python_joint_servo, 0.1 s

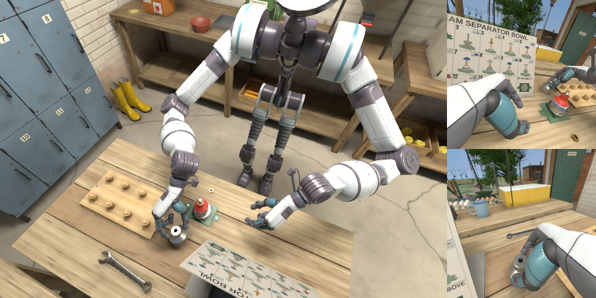R joints 61 35 -40 102 18 -72 92, 845 -158 76, 35 44 -83, 78 -62 0, 32, tips 21 22 153, 22 94 155, 9 54 93. L joints 54 49 -41 117 52 -47 65, 679 81 93, -1 -70 -71, -100 1 0, 19, tips 21 -30 153, 22 -85 155, 9 -54 93. Torso joints 474. Base. Camera 1013 90 899, -56 -23 -79, -40 92 2
right.servo_j([1.068, 0.603, -0.698, 1.785, 0.311, -1.257, 1.613])
right.gripper.move(0.032)
right.move_thumb(0.021, 0.022, 0.153)
right.move_index(0.022, 0.094, 0.155)
right.move_middle(0.009, 0.054, 0.093)
left.servo_j([0.939, 0.854, -0.723, 2.039, 0.910, -0.819, 1.126])
left.gripper.move(0.019)
left.move_thumb(0.021, -0.030, 0.153)
left.move_index(0.022, -0.085, 0.155)
left.move_middle(0.009, -0.054, 0.093)
torso.move(0.474)
base.move(0.000, 0.000, 0.000)

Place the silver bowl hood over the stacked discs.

right.servo_j([1.066, 0.604, -0.697, 1.785, 0.311, -1.254, 1.613])
right.gripper.move(0.028)
right.move_thumb(0.021, 0.026, 0.153)
right.move_index(0.022, 0.089, 0.155)
right.move_middle(0.009, 0.055, 0.092)
